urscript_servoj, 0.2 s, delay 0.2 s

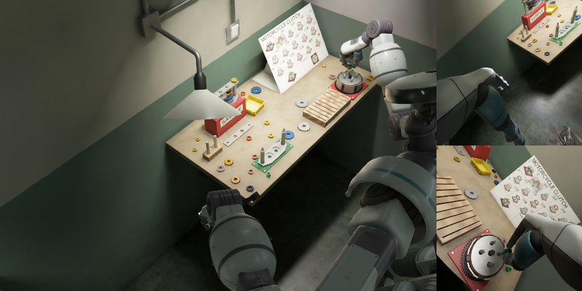R joints 51 29 33 86 29 -97 -54, 673 -696 119, -1 -22 -97, 94 33 -9, 4, tips 22 41 153, 24 76 155, 9 55 83. L joints 69 105 -53 134 84 -58 26, 443 450 234, -25 4 -97, -95 17 25, 119, tips 22 14 152, 30 -130 154, 6 -130 154. Torso joints 477. Base. Camera -99 938 1428, 50 -46 -73, -73 -69 -6
servoj([0.8829, 0.5124, 0.5743, 1.4934, 0.5115, -1.6878, -0.9492]) # right
rq_move(247) # right
set_thumb([0.022, 0.041, 0.153]) # right
set_index([0.024, 0.076, 0.155]) # right
set_middle([0.009, 0.055, 0.083]) # right
servoj([1.2087, 1.8382, -0.9252, 2.3420, 1.4620, -1.0065, 0.4460]) # left
rq_move(0) # left
set_thumb([0.022, 0.014, 0.152]) # left
set_index([0.030, -0.130, 0.154]) # left
set_middle([0.006, -0.130, 0.154]) # left
set_torso([0.477])
set_base([0.000, 0.000, 0.0000])

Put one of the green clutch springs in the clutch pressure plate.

servoj([0.8515, 0.4893, 0.6218, 1.5010, 0.5554, -1.6373, -0.9830]) # right
rq_move(255) # right
set_thumb([0.022, 0.044, 0.152]) # right
set_index([0.024, 0.072, 0.154]) # right
set_middle([0.009, 0.055, 0.084]) # right
servoj([1.2083, 1.8370, -0.9250, 2.3409, 1.4619, -1.0070, 0.4457]) # left
